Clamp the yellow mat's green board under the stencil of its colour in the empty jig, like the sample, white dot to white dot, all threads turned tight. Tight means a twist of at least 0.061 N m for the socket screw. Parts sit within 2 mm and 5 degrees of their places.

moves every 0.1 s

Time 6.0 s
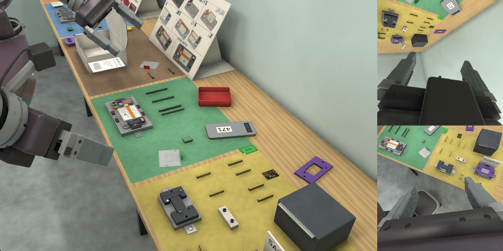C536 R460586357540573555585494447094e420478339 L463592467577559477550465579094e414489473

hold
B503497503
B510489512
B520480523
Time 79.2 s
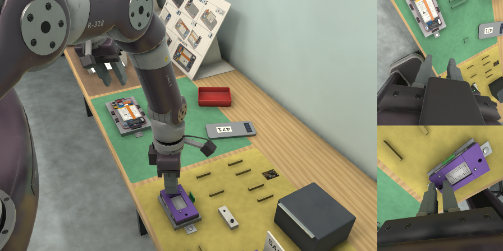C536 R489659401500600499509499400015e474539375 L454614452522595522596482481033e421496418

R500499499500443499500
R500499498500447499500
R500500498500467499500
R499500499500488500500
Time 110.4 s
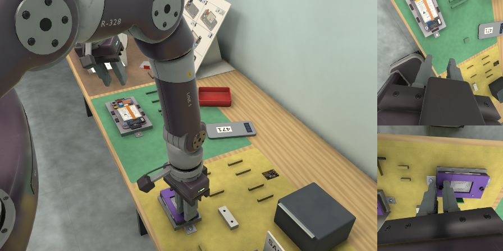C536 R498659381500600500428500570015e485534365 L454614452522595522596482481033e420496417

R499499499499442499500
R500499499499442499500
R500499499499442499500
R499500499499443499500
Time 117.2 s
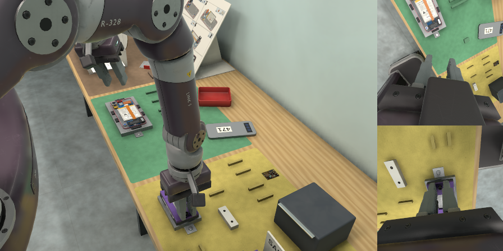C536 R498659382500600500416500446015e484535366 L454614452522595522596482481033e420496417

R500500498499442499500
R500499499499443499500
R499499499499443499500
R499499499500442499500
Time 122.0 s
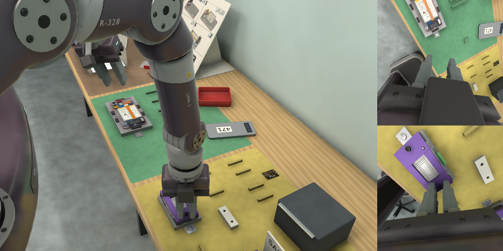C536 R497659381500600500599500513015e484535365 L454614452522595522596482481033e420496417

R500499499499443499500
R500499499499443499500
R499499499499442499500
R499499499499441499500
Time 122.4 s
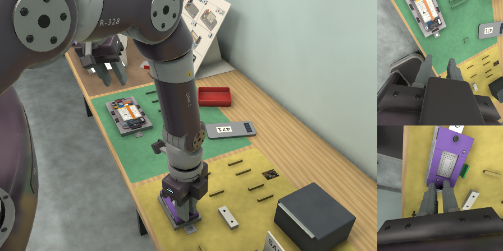C536 R498659381500600500552500585015e484535365 L454614452522595522596482481033e420496417

R500499499499442499500
R500499499499447499500
R500499499500467500500
hold
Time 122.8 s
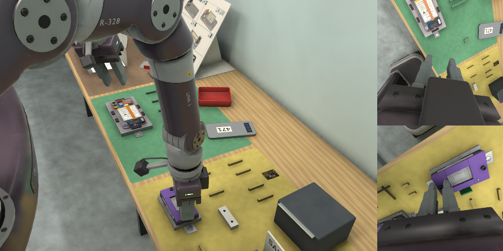C536 R498659381500600500481500598015e484535365 L454614452522595522596482481033e420496417

R499500499500499500500
hold
hold
R500499499500501500485
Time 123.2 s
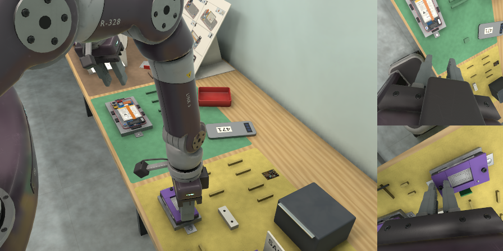C536 R497659381500600500480500598015e484535365 L454614452522595522596482481033e420496418

R500499499500505500500
R500499499501525500500
R500499498501547501500
R500499498501557501500
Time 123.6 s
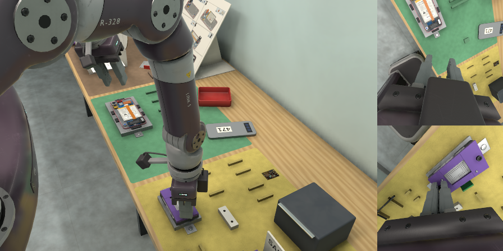C536 R498659382500600501518499598006e484535365 L454615452522595522596482481033e420496417

R500499498501558501500
R500499498501558501500
R500499498501558501500
R500499498501557501500
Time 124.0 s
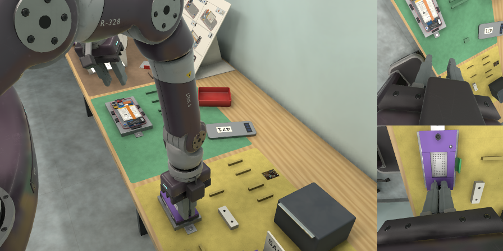C536 R498659382500600501588500547006e484535365 L454615452522595522596482481033e420496418

R499499498501553501500
R499499498500534500500
hold
R499499498500502500500
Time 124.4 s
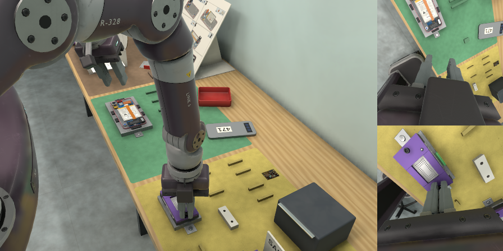C536 R498659382500600500600500497006e484535366 L454615452522595522596482481033e420496417

hold
hold
R500499498500512500500
R500499498500525501500
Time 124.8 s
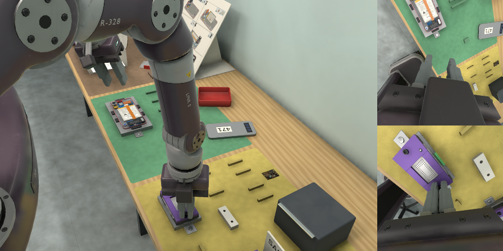C536 R498659382501600501599500489006e484535365 L454614452522595522596482481033e420496417

R500499498500529501500
R500499498500527500500
R499499498500517500500
hold
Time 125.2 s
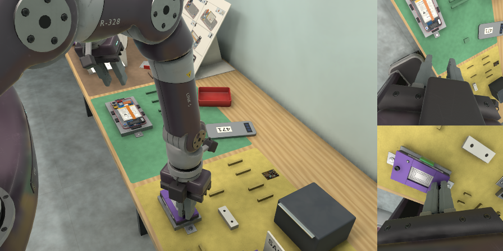C536 R498659382500600500589500454006e484535365 L454615452522595522596482481033e420496417

hold
R499498498500475499510
R499498498499450499509
R500498499499442499500
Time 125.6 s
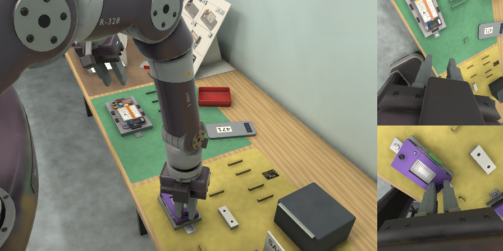C536 R497659381500600500600500490016e484534365 L454614452522595522596482481033e420496417

R500499499499442499500
R500500499499442499500
R500500500499442499500
R500499500499441499500
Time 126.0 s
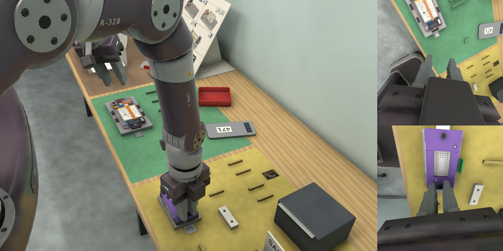C536 R498659381501600500570500572015e484535366 L454614452522595522596482481033e420496417

R499499499499446499500
R499499499500466500500
hold
R500499498500499500500
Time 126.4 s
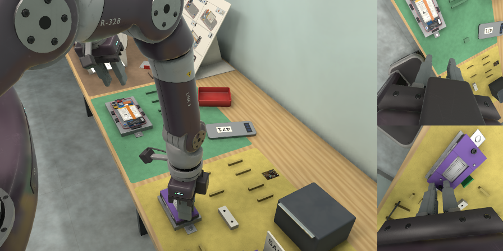C536 R498659382500600501524499597015e484535366 L454614452522595522596482481033e420496417

hold
hold
R499499499500500500485
R499499499500504500500
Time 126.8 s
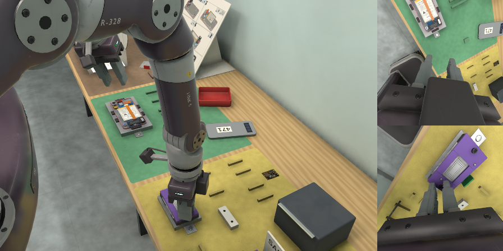C536 R498659381500600500525500597014e484534366 L454614452522595522596482481033e420496418

R499499499500522500500
R499499498501541501500
R500502499501549501500
R501500500501550501500
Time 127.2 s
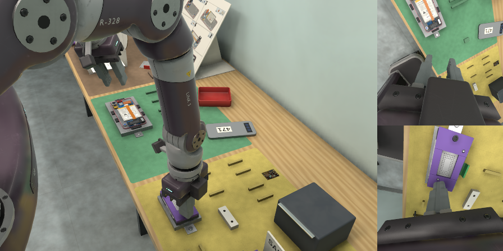C536 R497659381500600500570500571000e484534365 L454614452522595522596482481033e420496418

R500500500501549500500
R499500499501550500500
R499500499501550501500
R499500500501546501500
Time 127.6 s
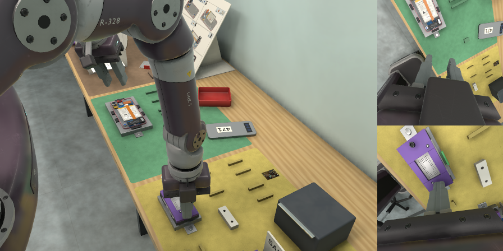C536 R498659381500600500600500502000e484534365 L454614452522595522596482481033e421496418

R499500500501528500500
hold
R500500499500501500500
hold
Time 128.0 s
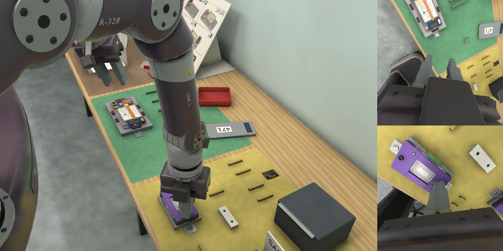C536 R498659381500600500597500476000e484534365 L454614452522595522596482481033e420496418

hold
R499500499500500500515
hold
hold
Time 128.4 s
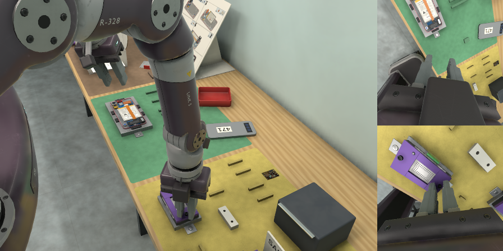C536 R498659381500600500597500476015e484534365 L454614452522595522596482481033e420496418

R500500500
R500499500
hold
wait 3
R500500499
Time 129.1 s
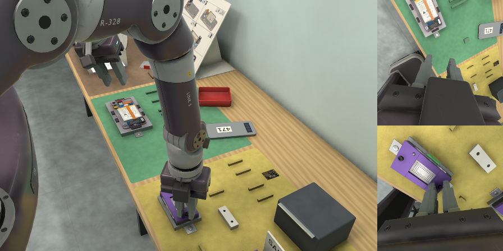C536 R498659381500600500597500476015e484535365 L454614452522595522596482481033e420496418

hold
hold
hold
R499499499500475499500
R499499499500450499500
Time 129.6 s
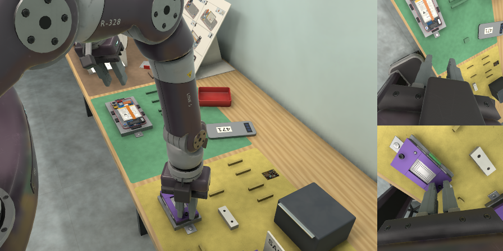C536 R498659381500600500600500492015e484535365 L454614452522595522596482481033e420496417

R500499499499442499500
R500499499499442499500
R500499499499442499500
R500499499499442499500
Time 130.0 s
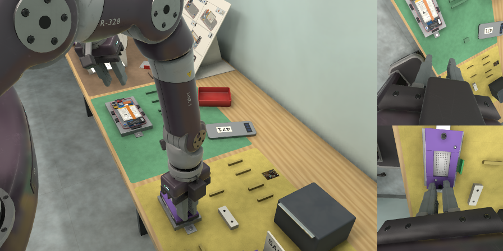C536 R498659381500600500569500573015e484535366 L454614452522595522596482481033e420496418

R499500499499441499500
R499500499499446499500
R499499499500467500500
hold
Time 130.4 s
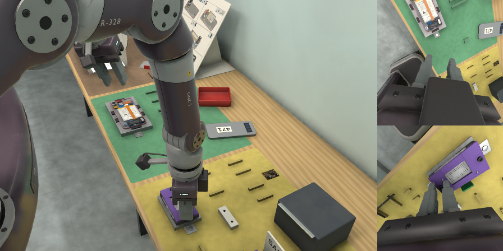C536 R498659381500600500501500600015e484535366 L454614452522595522596482481033e420496418

R500499498500499500500
hold
hold
R499499499500500500485
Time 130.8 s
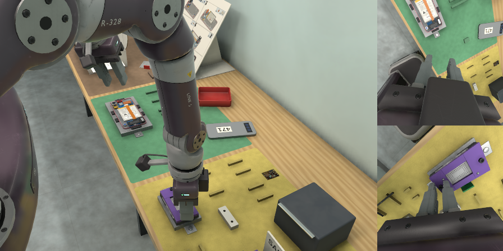C536 R498659381500600500500500600015e485535365 L454614452522595522596482481033e420496418

R499499499500505500500
R499500499500526501500
R499499498501547501500
R499499498501557501500
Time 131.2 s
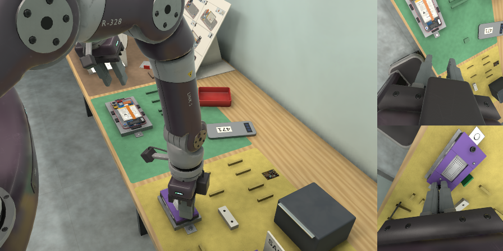C536 R498659382500600500538500592007e485535366 L454614452522595522596482481033e420496417

R499499498501558501500
R499499499501558501500
R499500499501558501500
R499500499501558500500
